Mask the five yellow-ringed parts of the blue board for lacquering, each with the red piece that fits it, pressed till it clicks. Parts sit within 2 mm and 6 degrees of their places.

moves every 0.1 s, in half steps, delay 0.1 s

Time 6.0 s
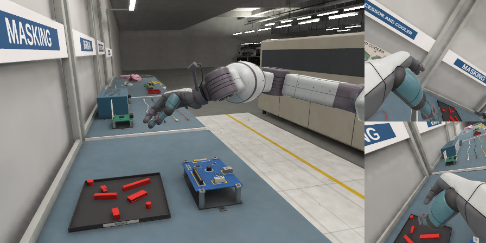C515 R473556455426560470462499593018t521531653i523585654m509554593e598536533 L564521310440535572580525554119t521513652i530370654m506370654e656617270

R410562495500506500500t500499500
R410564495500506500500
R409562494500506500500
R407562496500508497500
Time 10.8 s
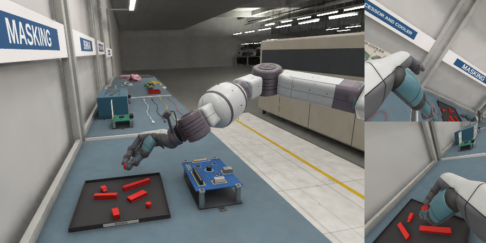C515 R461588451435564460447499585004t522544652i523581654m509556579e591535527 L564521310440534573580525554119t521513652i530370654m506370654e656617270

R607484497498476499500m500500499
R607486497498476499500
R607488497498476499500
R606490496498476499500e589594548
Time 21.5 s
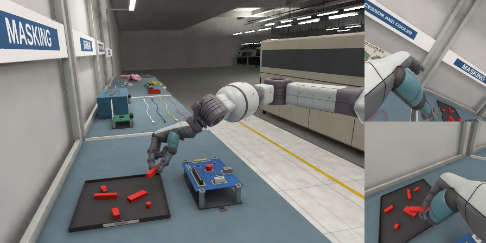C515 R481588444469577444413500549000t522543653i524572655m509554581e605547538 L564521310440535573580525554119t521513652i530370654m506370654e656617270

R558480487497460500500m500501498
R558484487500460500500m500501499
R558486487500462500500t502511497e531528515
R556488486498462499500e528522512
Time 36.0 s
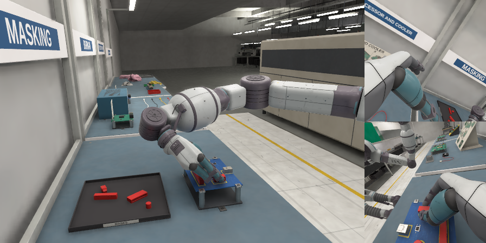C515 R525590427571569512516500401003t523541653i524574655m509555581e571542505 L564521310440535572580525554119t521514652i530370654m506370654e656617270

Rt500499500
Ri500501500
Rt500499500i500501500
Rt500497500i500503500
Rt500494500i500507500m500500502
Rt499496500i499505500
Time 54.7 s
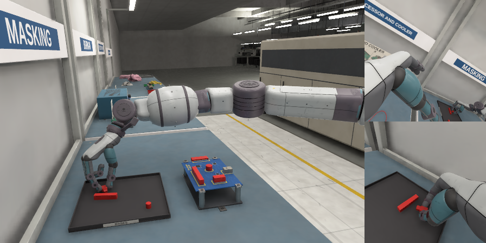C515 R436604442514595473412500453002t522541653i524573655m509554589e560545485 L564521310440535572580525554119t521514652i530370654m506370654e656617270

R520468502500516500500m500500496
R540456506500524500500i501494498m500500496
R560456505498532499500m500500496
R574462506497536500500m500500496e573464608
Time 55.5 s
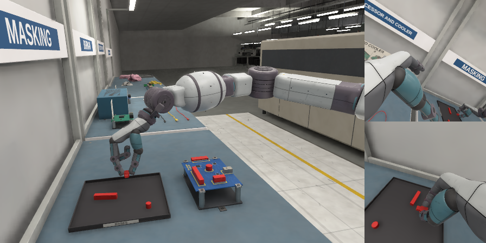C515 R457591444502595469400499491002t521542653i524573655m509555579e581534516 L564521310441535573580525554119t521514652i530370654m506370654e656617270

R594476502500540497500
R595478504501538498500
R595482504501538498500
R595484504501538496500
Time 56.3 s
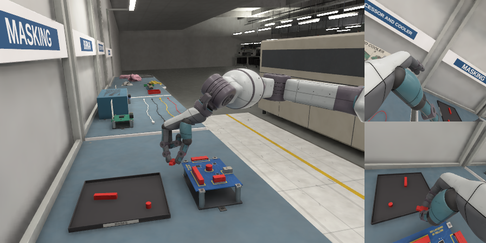C515 R498581445483595472413499549002t521542653i524573655m509555579e602543537 L564521310440535573580525554119t521514652i530370654m506370654e656617270

R595490504502538497500
R595492504502540494500
R594494502502540494500
R591496503502540494500
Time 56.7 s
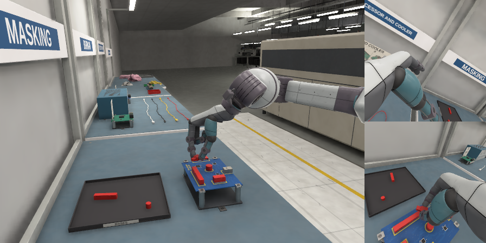C515 R517579446476594477430499571002t521542653i524573655m509555579e605545538 L564521310440535573580525554119t521514652i530370654m506370654e656617270

R590500505503540495500
R588504503503540495500t502507498m500501499
R582506502503538495500
R558506502502528494500
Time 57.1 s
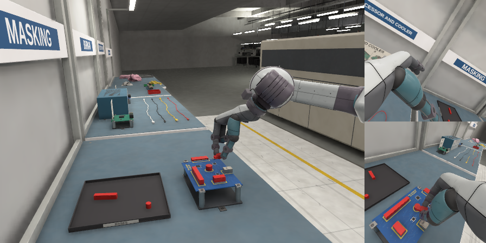C515 R533579447472594483449500586003t522542653i524574655m509556579e603543537 L564521310440535573580525554119t521514652i530370654m506370654e656617270

R532506500502518494500
R516508502501510496500
R513506499502508497500t501505499
R514506498502508497500t501503499i500496499m500499502e491480491
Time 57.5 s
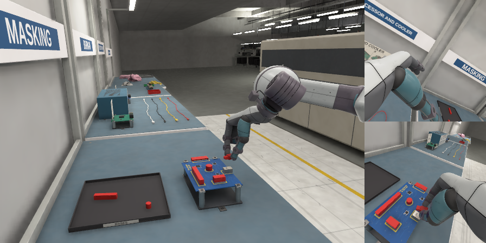C515 R539581447471595487459500591003t522542653i524574655m509556578e601540536 L563521310440535572580525554119t521514652i530370654m506370654e656617270

R513504499501508498500i500497499m500499504e496470492
R513502502500508500500m500499505e502468497
R515502503501508498500e500476497
R515504503501508498500e497478493
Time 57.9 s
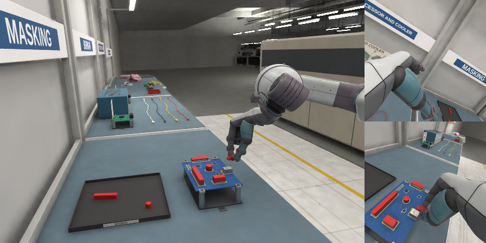C515 R542581447471595489464500593003t522541653i524574655m509555583e601536535 L564521310440535572580525554119t521514652i530370654m506370654e656617270

R513508502501510498500t501503500m500500502e496478495
R520516499500516500500e490468486
R527530500500524500500e485458482
R521538498500520500500
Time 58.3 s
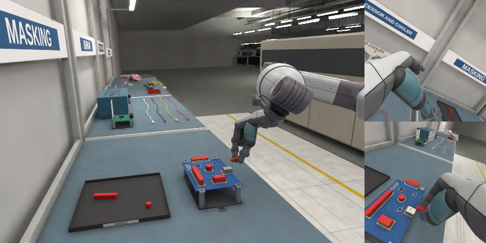C515 R547585447470595492476500597003t522541653i524574655m509555585e599529532 L564521310440535572580525554119t521514652i530370654m506370654e656617270

R508540499501510498500
R500530500
hold
hold
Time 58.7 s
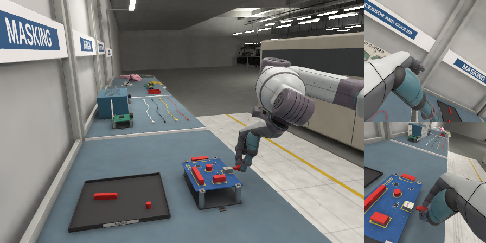C515 R548591447470595494480500598003t522541653i524574655m509555585e597526530 L563521310440535572580525554119t521514652i530370654m506370654e656617270

R501498498
hold
R496498495
R493498493
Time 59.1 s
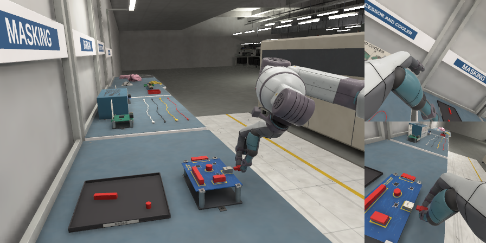C515 R548591447470595494480500598003t522541653i524574655m509555585e597526530 L564521310440535572580525554119t521514652i530370654m506370654e656617270

R491498491500498500500
R492498494
R491498499
R491500499
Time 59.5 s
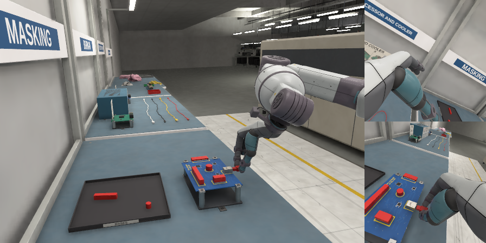C515 R546590445470595494479500598003t522541653i524574655m509555585e596524529 L564521310440535572580525554119t521514652i530370654m506370654e656617270

R491500499
R490500498
R488500496
R488500496
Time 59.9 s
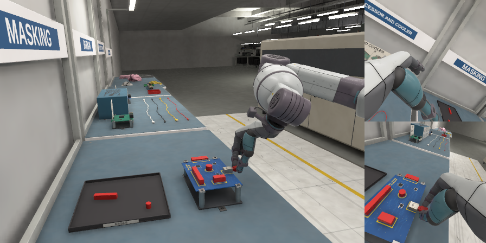C515 R544590445470595494479500598003t522541654i524574655m509555585e595523528 L564521310440535572580525554119t521514652i530370654m506370654e656617270

R491500499
R497500500499500502500
hold
Rt500504499i501496499
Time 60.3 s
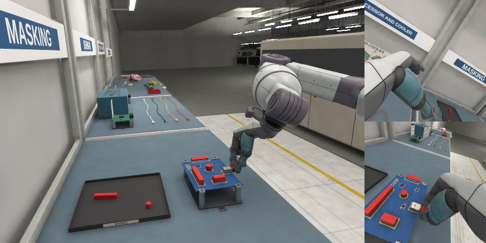C515 R543590445470595493479500598003t522541654i524574655m509555585e595523528 L564521310440535572580525554119t521514652i530370654m506370654e656617270

Rt500503499i500497499
Rt500501500i500499500
Rt501500500i500501500
Rt501499500
Ri500501500
Rt500498500i500501500
Rt500497500i500503500
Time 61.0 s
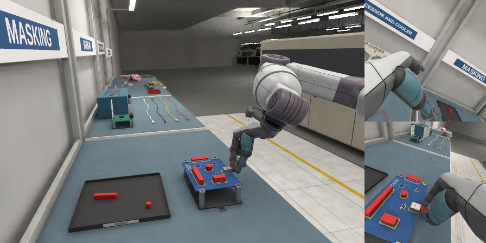C515 R543590445470595493479500598005t522540654i524575655m509555585e595523528 L564521310440535572580525554119t521514652i530370654m506370654e656617270

Rt500495500i499505500m500500502
Rm500499504
Rt500498500m500499505
Rm500499504
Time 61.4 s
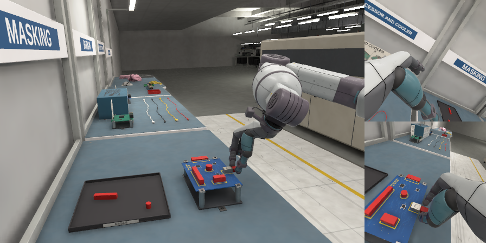C515 R543590445470595493479500598012t522535654i523580655m509554588e595523528 L564521310440535572580525554119t521514652i530370654m506370654e656617270

R512500501t500498500i500502500m499500503
R526500501m499501502
R537502497m500501502
R537502489
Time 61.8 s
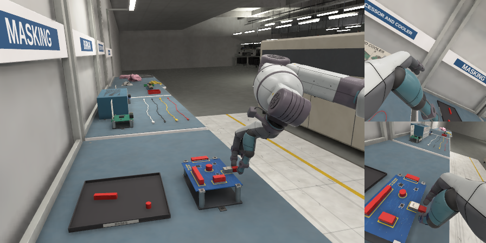C515 R546590445469595493479500598014t522533654i523582655m508554592e596524528 L563521310440535572580525554119t521514652i530370654m506370654e656617270

R525504476
R506506467
R491506471
R483502486
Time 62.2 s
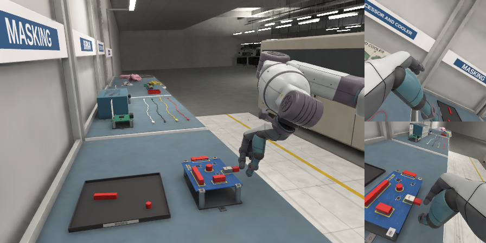C515 R550591440469595494479500598015t522533653i523582655m509555593e592517523 L564521310440535572580525554119t521514652i530370654m506370654e656617270

R481500496
R480498498
R473500496
R472500495
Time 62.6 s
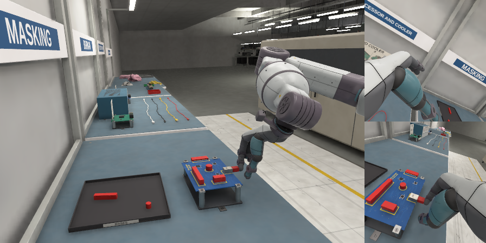C515 R548591439470595494480500598015t522533653i523582655m509555593e591516521 L564520310440535572580525554119t521514652i530370654m506370654e656617270

R469500495i500501500
R469500495
R480500498
R494500501
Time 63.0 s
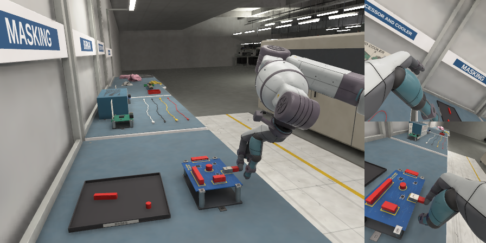C515 R548591439471596494482500598015t522533653i523583655m509555593e590515520 L565520310440534572580526554119t521514652i530370654m506370654e656617270

R509500504
R520500507
R518500505e510502510
R510500502500498500500
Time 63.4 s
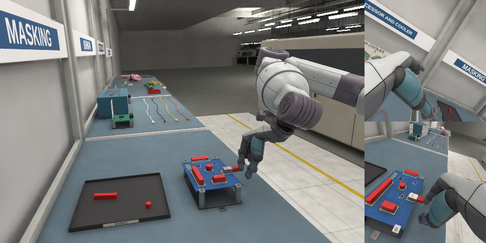C515 R549591439470595494480500598015t522533653i523583655m509555593e591517522 L563521310440535572580525554119t521514652i530370654m506370654e656617270

hold
hold
R505474513
R512448525t500498500i500501500
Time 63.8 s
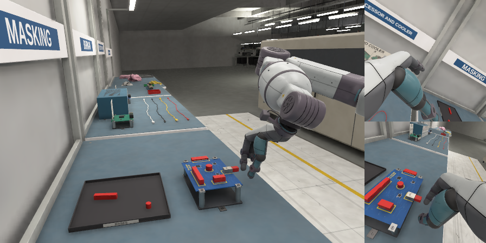C515 R551591439470595493479500598015t522533653i523583655m509555593e593517524 L563521310440535572580525554119t521514652i530370654m506370654e656617270

R510442531t499495500i499505500
R505458531t500492500i499508500e531520532
R498466530t500490500i499510500e534504529
R498466530t500489500i499511500e538490527
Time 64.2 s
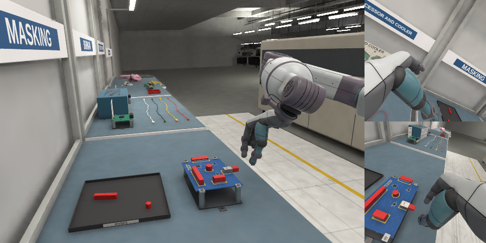C515 R553582445470595493479501598022t521528654i522588655m509555593e599521530 L564520310440535572580525554119t521514652i530370654m506370654e656617270

R499464533t500489500i499511500e538486522
R499464533t500489500i500511500e537488521
R496466534t500489500i500510500e538488522
R496468534t500488500i500510500e538490522
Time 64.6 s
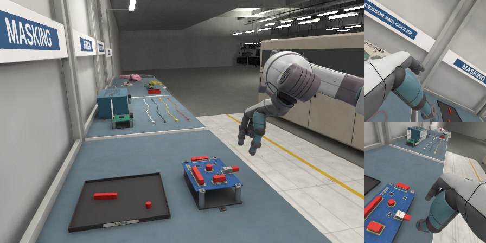C515 R552575451470595493479501598043t521515654i521602655m509555593e607520535 L564521310440535573580525554119t521514652i530370654m506370654e656617270

R495468535t500488500i500511500e539488520
R495464538t500489500i500511500e547478521
R496462541t500489500i500511500e556460518
R496462541t500490499i500510499e565440512
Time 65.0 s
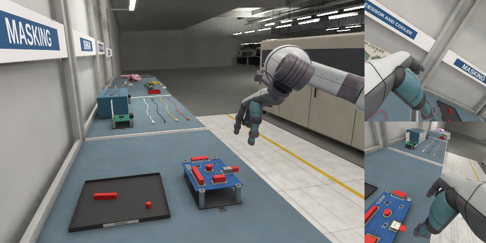C515 R551568458470595493479501598065t521500654i521617655m509555593e615518540 L563521310440535573580525554119t521514652i530370654m506370654e656617270

R494464540t501490498i501509498e569428507
R496470534e562432499
R498482520t500496499e537458499
Re513484499
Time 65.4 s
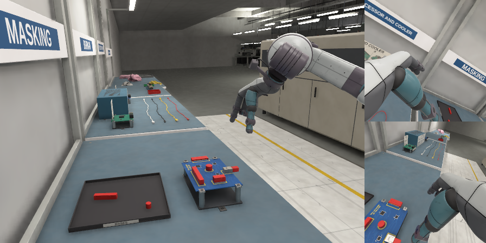C515 R550561466470595493479500598084t522487652i522629653m509555593e628505541 L564521310440535573580525554119t521514652i530370654m506370654e656617270

hold
R498502499500502500500
hold
hold
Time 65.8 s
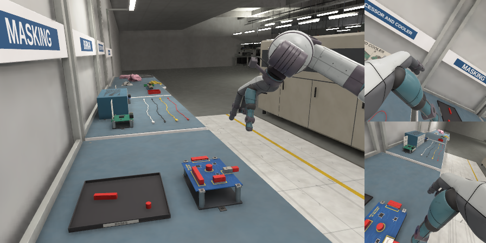C515 R550560467470595494479500598086t521486652i522630653m509555593e629503541 L563521310440535572580525554119t521514652i530370654m506370654e656617270

hold
hold
hold
hold
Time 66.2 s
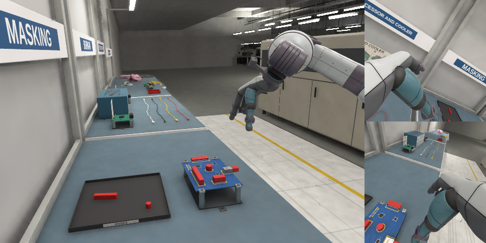C515 R550560467470595494479500598086t521486652i522630653m509555593e629503541 L564521310440535572580525554119t521514652i530370654m506370654e656617270

hold
hold
hold
hold
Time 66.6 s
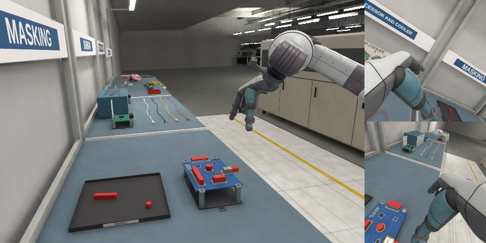C515 R550560467470595494479500598086t521486652i522630653m509555593e629503541 L564521310440535572580525554119t521514652i530370654m506370654e656617270

done
